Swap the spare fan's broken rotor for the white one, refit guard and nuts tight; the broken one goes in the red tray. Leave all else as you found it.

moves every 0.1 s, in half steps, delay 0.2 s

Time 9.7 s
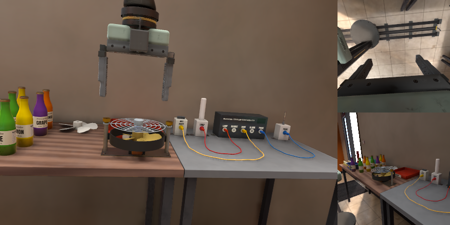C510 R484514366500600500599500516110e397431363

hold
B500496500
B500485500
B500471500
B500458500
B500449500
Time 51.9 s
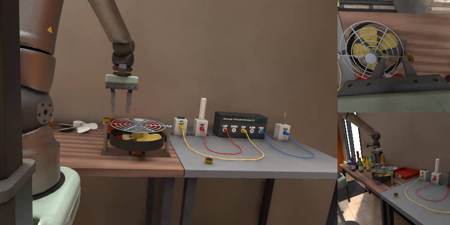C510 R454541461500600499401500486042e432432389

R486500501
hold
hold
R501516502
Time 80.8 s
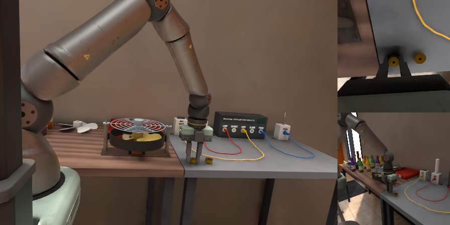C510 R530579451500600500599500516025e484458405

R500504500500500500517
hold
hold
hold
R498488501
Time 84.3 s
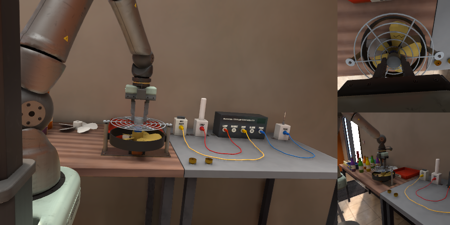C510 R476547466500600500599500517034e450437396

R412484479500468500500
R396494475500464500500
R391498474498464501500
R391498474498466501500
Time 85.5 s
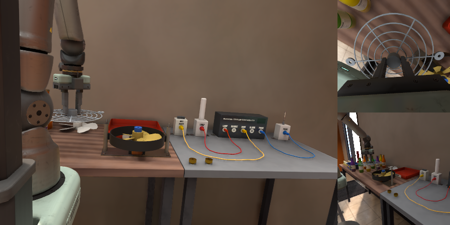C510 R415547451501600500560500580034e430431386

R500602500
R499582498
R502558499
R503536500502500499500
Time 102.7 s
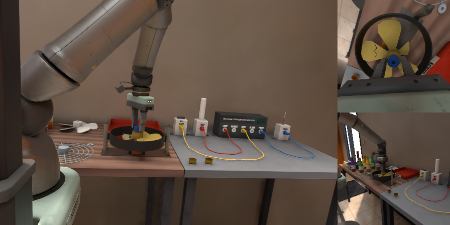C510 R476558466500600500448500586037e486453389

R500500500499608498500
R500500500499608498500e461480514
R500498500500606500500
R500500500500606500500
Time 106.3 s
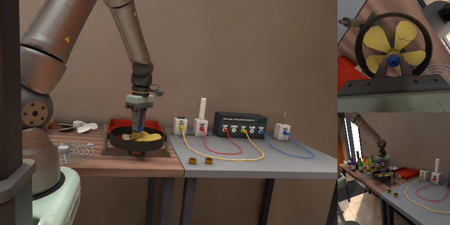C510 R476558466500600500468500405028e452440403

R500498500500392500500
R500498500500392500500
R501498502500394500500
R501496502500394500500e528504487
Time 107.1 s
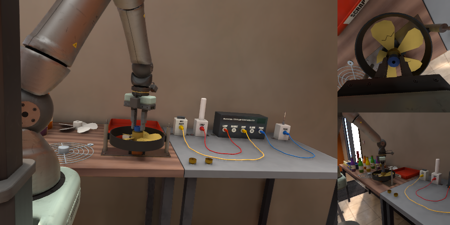C510 R477557466500600500597500477028e462441398

R500496503501392502500
R498496501500392500500
R498496501500392500500e536512485
R498496501501394502500
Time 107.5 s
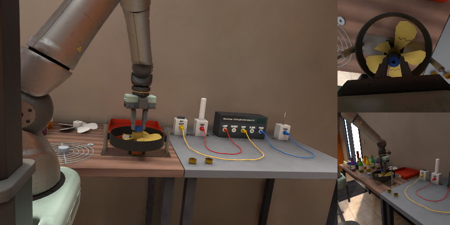C510 R477557466500600500588500548028e467443396

R498496501501394502500
R498496501500392500500
R498494501500392500500e544524485
R498494501498392501500
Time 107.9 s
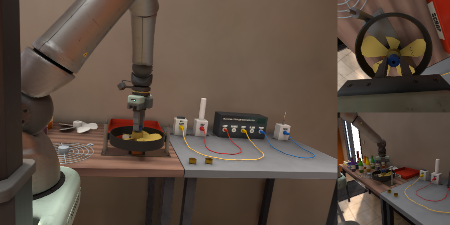C510 R477557466500600500514500599028e477447392

R497494500498392501500
R497494500500392500500
R497494500500396500500
R497494500498410501500e540534487
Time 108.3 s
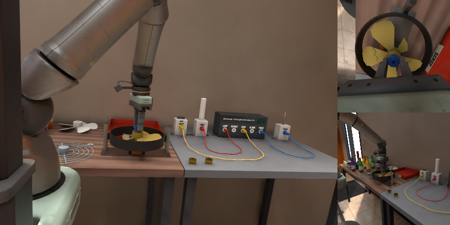C510 R477557466500600500435500576028e487453389

R497494500498428501500
R499494498500458500500
hold
hold
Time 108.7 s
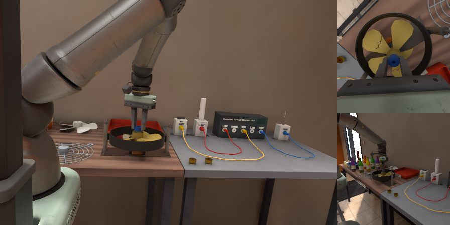C510 R477557466500600500406500534028e493458387

R499494498498518501510
R499494498498538501509
R499498498500568500500
R500502500500594500500
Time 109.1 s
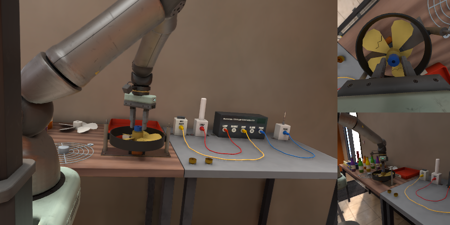C510 R476556466500600500410500544037e492457387

R500502500500606500500e460470513
R500502500500608500500
R499500498500606500500
R500500500500606500500
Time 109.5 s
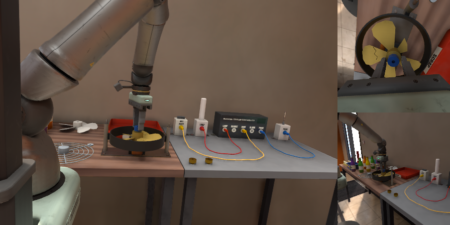C510 R477557466500600500468500595037e483450390

R500500500500608500500e462480513
R500500500500608500500
R500500500500608500500
R500500500500608500500
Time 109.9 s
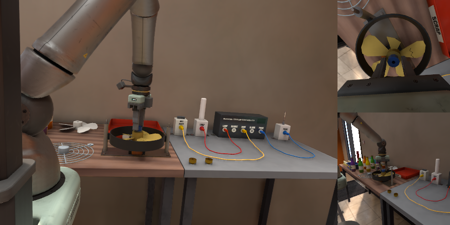C510 R477557466500600500548500588037e474445393

R500500500498606501500
R500500500500606500500e472490513
R500500500499606498500
R499500498500608500500
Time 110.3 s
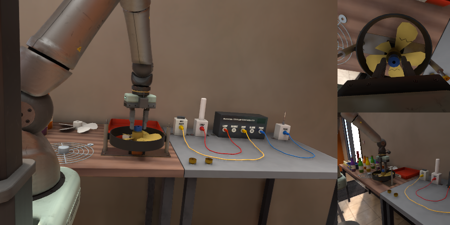C510 R477557466500600500597500523037e466442396

R498500501500608500500
R500500500500606500500
R501500502500606500500e482496509
R500500500500608500500
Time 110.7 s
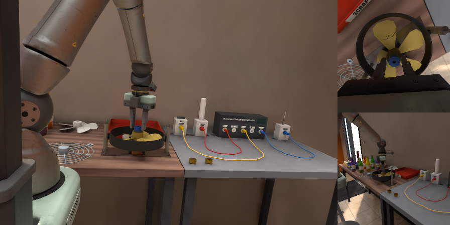C510 R476557466500600500583500444037e459440399

R502500499500608500500
R500500500500606500500
R500500500500606500500
R500500500500608500500
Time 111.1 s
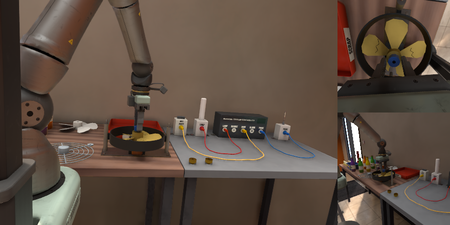C510 R477557466500600500514500401037e454440401

R500500500500608500500e485500506
R500500500500606500500
R500500500500608500500
R498500501500608500500
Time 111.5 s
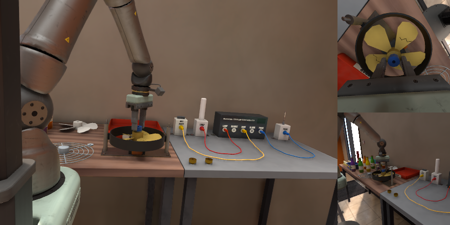C510 R477557466500600500436500423037e450439403

R500502500500606500500
R502502499500604500500
R499500498500592500500e489500506
R500500500499570498462
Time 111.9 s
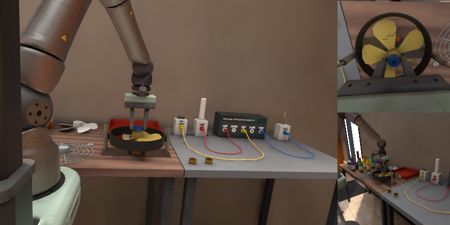C510 R477557466500600500400500495037e445439405

R502500499499524498500
R498500501500476500500
R498500501500434500500
R500500500500406500500
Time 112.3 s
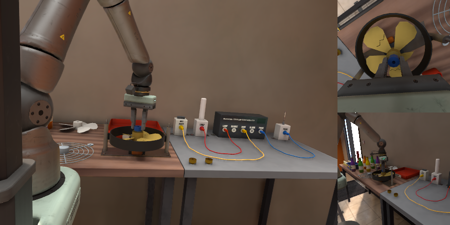C510 R477557466500600500401500516028e445439406

R500500500500394500500
R498500501500392500500
R498500501500392500500e523500488
R498500501500392500500
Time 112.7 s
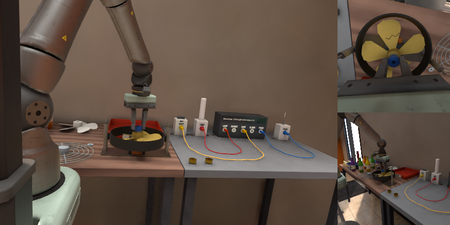C510 R477557466500600500419500442028e448439404

R500498500500392500500
R498498501500392500500
R498498501500392500500
R498498501500394500500e526502488
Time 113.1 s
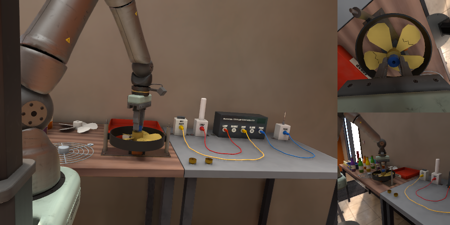C510 R477557466500600500489500401028e453440402

R500498500500392500500
R500498500500392500500
R498498501500392500500
R498498501500394500500
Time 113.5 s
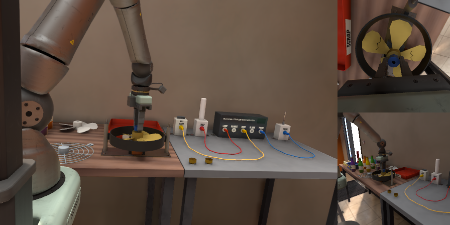C510 R477557466500600500566500425028e458440399

R498498501500394500500e529508486
R498498501500392500500
R500498500500392500500
R498496501500392500500
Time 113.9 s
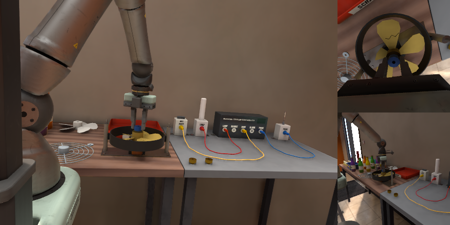C510 R477557466500600500600500498028e464442397

R498496501500392500500
R498496501500392500500e538514487
R498496501500392500500
R498496501500394500500
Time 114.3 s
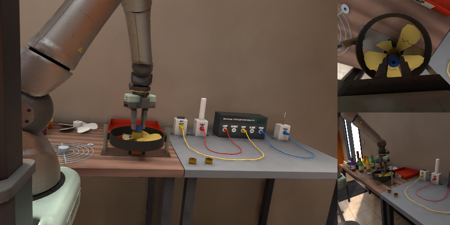C510 R477557466500600500569500573028e471444394

R498496501500394500500
R498496501500392500500e545524484
R498496501500392500500
R498496501498392501500
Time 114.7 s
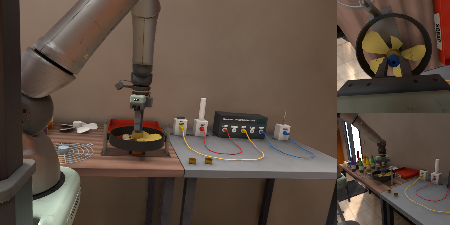C510 R477557466500600500492500600028e480448391

R498496501498392501500
R498496501500396500500
R498494501500410500500
R498494501498428501500e534530489
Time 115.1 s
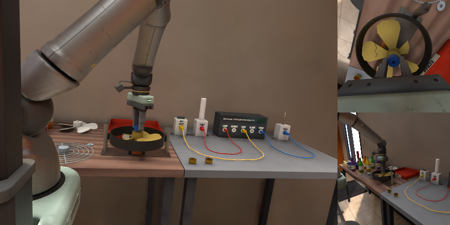C510 R477557466501600500422500562028e489455388

R500494500500460500500
R500496500501488502500
hold
R498496501500500500500
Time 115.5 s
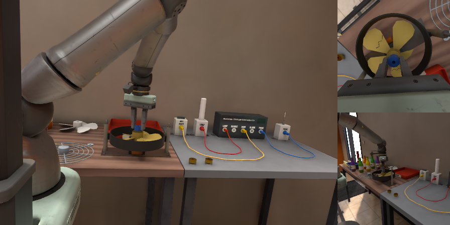C510 R477557466500600500405500532028e494459386

hold
hold
R500496500500516500510
R500496500500538500509
R499498498500568500500
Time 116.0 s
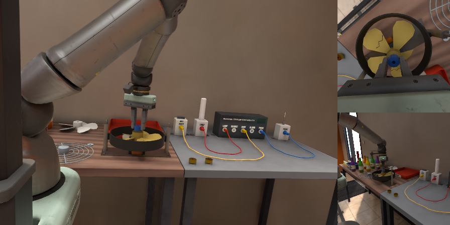C510 R477557466500600500407500537038e493458387

R500500500500594500500
R500500500500606500500
R500500500500608500500
R499500498500606500500e462474513
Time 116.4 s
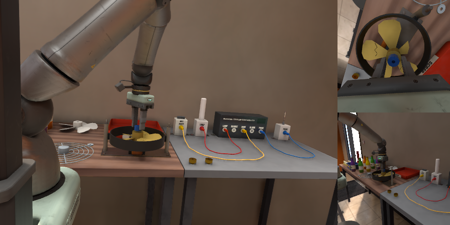C510 R477556466500600500449500586037e485451389

R500500500500606500500
R500502500500608500500
R500500500500608500500
R500500500500606500500
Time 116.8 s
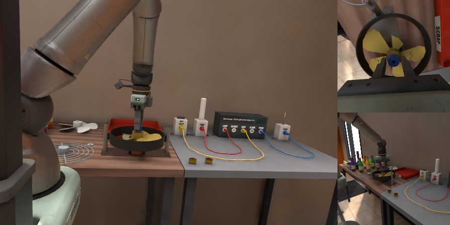C510 R476557466500600500529500596037e475446392

R500500500500606500500e468488511
R500500500500608500500
R502500499500608500500
R500500500500606500500
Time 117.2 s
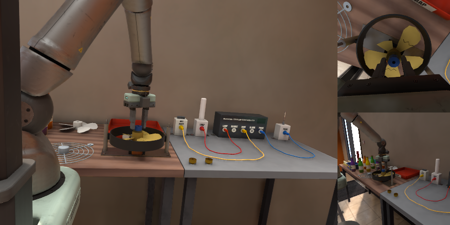C510 R477557466500600500590500543037e467443395

R500500500500606500500
R500500500500608500500e477494510
R500500500498608501500
R500500500498608501500
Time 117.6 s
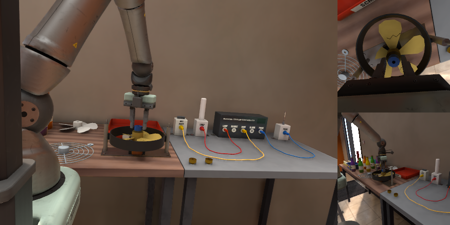C510 R476557466500600500593500462037e461441398

R498500501500606500500
R499500498500608500500
R499502498500608500500
R500500500500608500500e483498508
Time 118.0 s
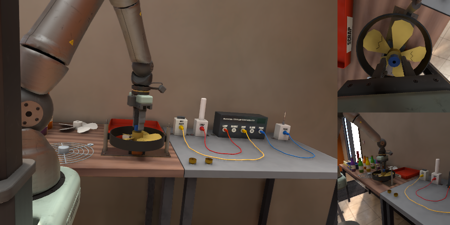C510 R477557466500600500534500406037e455440400

R500500500500606500500
R503500500499606498500
R498500501499608498500
R500500500500608500500
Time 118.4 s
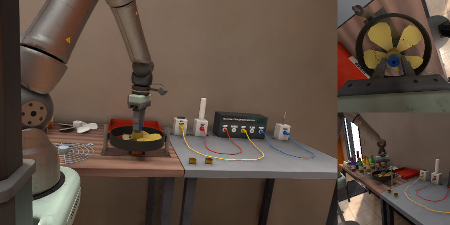C510 R477557466500600500453500412037e451439403

R500500500500608500500e486500505
R500500500500606500500
R500500500500604500500
R500502500500592500500
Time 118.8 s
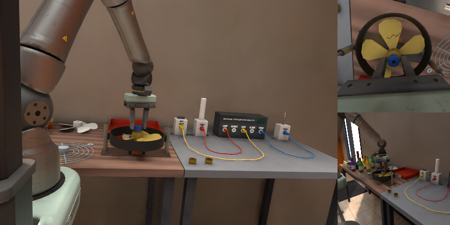C510 R476557466500600500406500465037e448439404

R500502500500570500463
R500500500499524498500
R500500500499476498500
R500500500500434500500
